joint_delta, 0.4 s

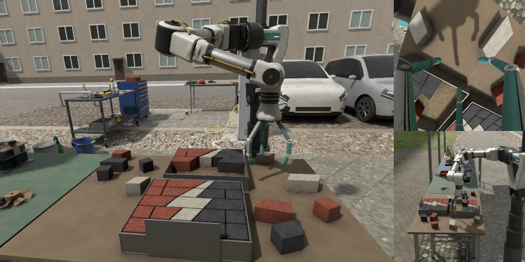R joints 83 58 -107 110 -102 71 -105, 413 -230 86, 0 0 -100, 93 -36 0, 106, tips 0 -59 199, 52 30 200, -51 29 199. Torso joints 473. Base. Camera 1026 -657 404, -92 26 -28, 28 96 -2

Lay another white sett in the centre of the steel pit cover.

R466337548329524510791501t500500500i499500500m500500500 B500500500
